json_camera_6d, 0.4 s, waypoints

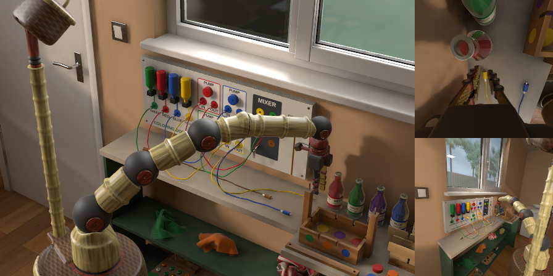R 409 183 2241, 9 79 61, -50 57 -66, 20. Base. Camera 1346, 0 -87 -50
{"arm": {"position": [0.409, 0.183, 2.241], "rotation": [0.862, 0.250, -0.441, -0.500, 0.566, -0.656], "gripper": 0.020}, "base": [0.000, 0.000, 0.000]}

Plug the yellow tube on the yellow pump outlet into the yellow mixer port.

{"arm": {"position": [0.375, 0.205, 2.282], "rotation": [0.897, 0.216, -0.387, -0.439, 0.555, -0.707], "gripper": 0.020}, "base": [0.000, 0.000, 0.000]}
